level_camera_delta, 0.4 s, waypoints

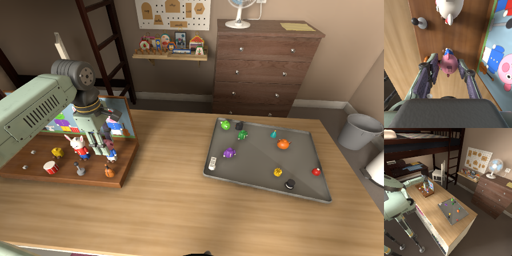R -286 449 418, 0 100 0, 10 0 99, 43. Base. Head 5 42. Camera 1352, 0 67 74, 100 0 0

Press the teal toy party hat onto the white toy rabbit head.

R500495500500500500513 B500500500 E500500
